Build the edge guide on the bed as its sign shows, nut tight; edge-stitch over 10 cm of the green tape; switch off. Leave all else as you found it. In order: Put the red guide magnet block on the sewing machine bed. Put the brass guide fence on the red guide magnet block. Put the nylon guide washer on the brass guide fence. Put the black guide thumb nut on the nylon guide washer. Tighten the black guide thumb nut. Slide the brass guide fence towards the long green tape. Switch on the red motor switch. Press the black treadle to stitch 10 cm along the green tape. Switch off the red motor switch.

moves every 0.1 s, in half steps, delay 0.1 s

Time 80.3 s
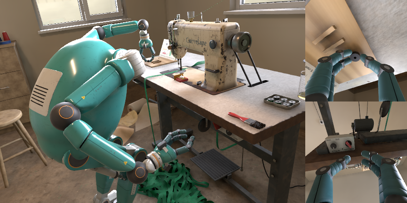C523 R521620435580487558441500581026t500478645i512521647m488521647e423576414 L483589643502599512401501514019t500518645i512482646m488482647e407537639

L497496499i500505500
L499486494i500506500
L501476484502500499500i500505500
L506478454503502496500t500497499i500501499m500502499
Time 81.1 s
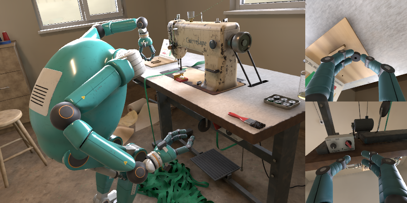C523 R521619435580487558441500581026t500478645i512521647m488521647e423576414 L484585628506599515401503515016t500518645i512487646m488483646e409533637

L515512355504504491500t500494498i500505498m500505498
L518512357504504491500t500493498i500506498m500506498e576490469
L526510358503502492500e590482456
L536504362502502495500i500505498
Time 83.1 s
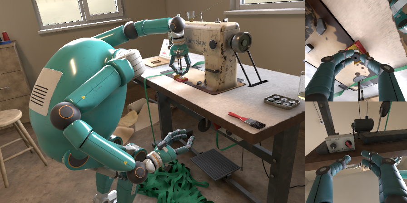C523 R521619435580487558441500581026t500478645i512521647m488521647e423576414 L528584532503599512403500522015t500517645i512487646m488483646e469531573

L501502502
L503502501
L503504501
L500506500
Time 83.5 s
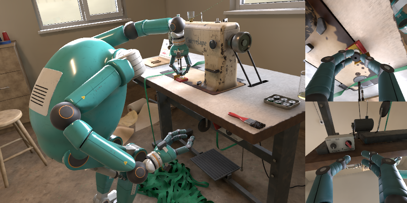C523 R521619435580487558441500581026t500478645i512521647m488521647e423576414 L528584532503599512402500522015t500517645i512487646m488483646e469531573

L500508500
L501508502
hold
L501502502
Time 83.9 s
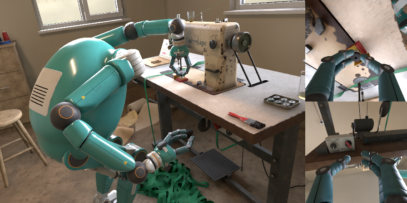C523 R521619435580487558441500581026t500478645i512521647m488521647e423576414 L528585532503599512403500522015t500518645i512488646m488484646e469532573

Lt500491496i500505498
Lt500490496i500506498m500505499
L501502502500506500500t500489496m500506499
L501502502500536500500e497494511
L499502503500570500500
L499502503500588500500
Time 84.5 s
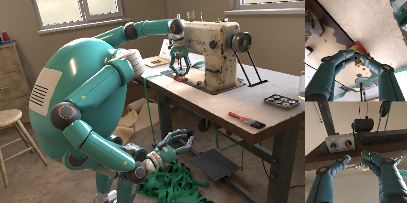C523 R521619435580487558441500581026t500478645i512521647m488521647e423576414 L528586532504599512405500532014t500518645i512488646m488485646e469532575

L500502504501592502500
L500502504501590502500
L500502504500590500500e494504528
L500502504502592499500
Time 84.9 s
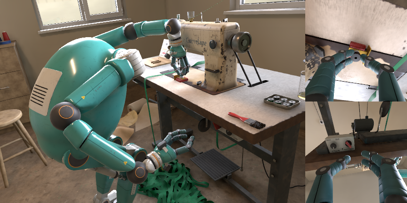C523 R521619435580487558441500581026t500478645i512521647m488521647e423576414 L528586533510599508437500578014t500517645i512488646m488485646e468533581

L500502504502592499500
L502502504501592502500
L502502504501586502500
L502502504500552500500
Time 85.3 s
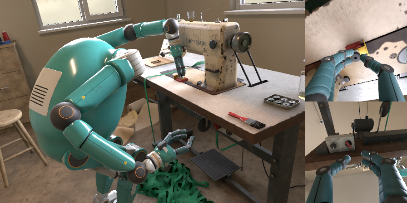C523 R521619435580487558441500581026t500478645i512521647m488521647e423576414 L528585533513599499507500600014t500517645i512487646m488484646e467536586

L501502502500520500500
hold
hold
L501500502t500493497i500505498m500505498
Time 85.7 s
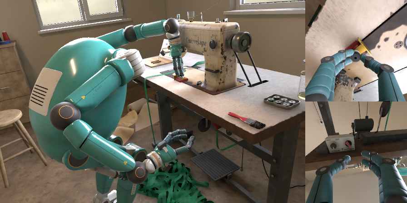C523 R521619435580487558441500581026t500478645i512521647m488521647e423576414 L528585533512599495531501595014t500517645i512487646m488484646e467537587

L501498502t500498499i500502499m500502499
Lt500501500i500499500m500499500
L500498500t500502500i500498500m500498500
Lt500503500i500497500m500497500
Lt500505500i500496500m500496500
L501500497503500501500t500512500i500485500m500487500
L499502494504500500500t500519500i500477500m500480500
L498506488512500501500i500481500m500484500
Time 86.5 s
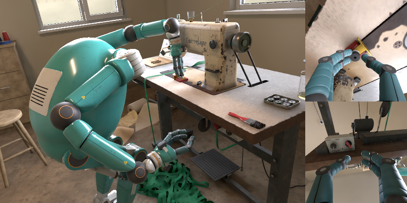C523 R521619435580487558441500581026t500478645i512521647m488521647e423576414 L528585533512599496530500595027t500523645i512481647m488478646e467537587

L498508483518500504500t500510500
L499510480523498506500i500496500
L497512481525498505500e512484437
L498510483522498504500e505484445
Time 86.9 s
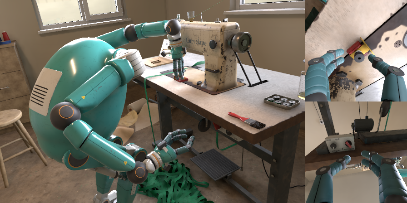C523 R521619435580487558441500581026t500478645i512521647m488521647e423576414 L527587530509599508530489595059t500538645i512462647m488463646e469535578

L498506488520498503500
L499504494
hold
hold
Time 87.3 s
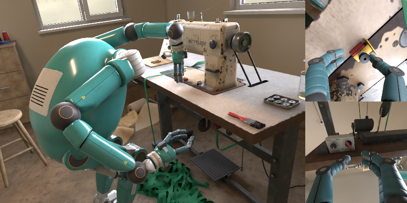C523 R521620435580487558441500581026t500478645i512521647m488521647e423576414 L527588528507597522529477593060t500539645i512462647m488462646e470533569

hold
L498500496500502500500
L500498491
L508498485
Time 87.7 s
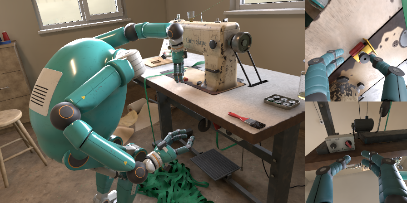C523 R521619435580487558441500581026t500478645i512521647m488521647e423576414 L527589528507597522530477593060t500539645i512462647m488462646e470533569

L518500477
L517500471
L506500468t500496500
L493500470
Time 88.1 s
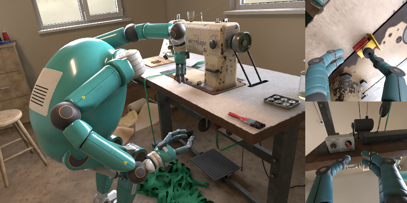C523 R521619435580487558441500581026t500478645i512521647m488521647e423576414 L529588524507597522530477593063t500542646i512462647m488462646e471534563

L482500473t500495500
L471500483
L466500495
L467502510
